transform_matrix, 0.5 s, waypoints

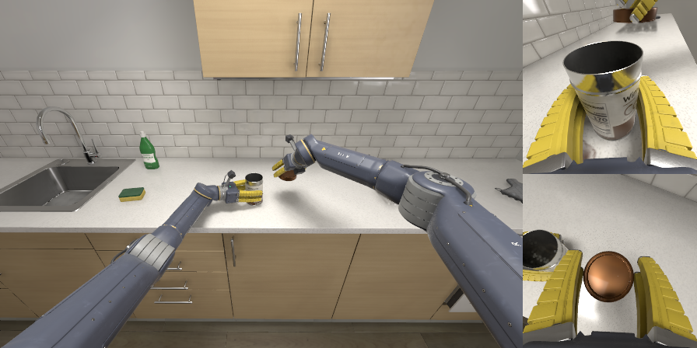R 898 -11 153, 65 28 -70, 39 -92 0, 81. L 875 115 58, 49 -85 -18, -86 -50 0, 74. Camera 110 10 599, 85 9 -51, 11 -99 0
right matrix: 0.649 0.393 0.652 0.898 0.276 -0.920 0.280 -0.011 0.709 -0.002 -0.705 0.153; gripper: 0.081
left matrix: 0.089 -0.864 0.495 0.875 -0.155 -0.503 -0.850 0.115 0.984 -0.001 -0.179 0.058; gripper: 0.074

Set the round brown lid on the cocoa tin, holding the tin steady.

right matrix: 0.613 0.394 0.685 0.881 0.260 -0.919 0.296 0.104 0.746 -0.003 -0.666 0.166; gripper: 0.071
left matrix: 0.088 -0.864 0.495 0.875 -0.156 -0.503 -0.850 0.116 0.984 -0.002 -0.179 0.058; gripper: 0.064
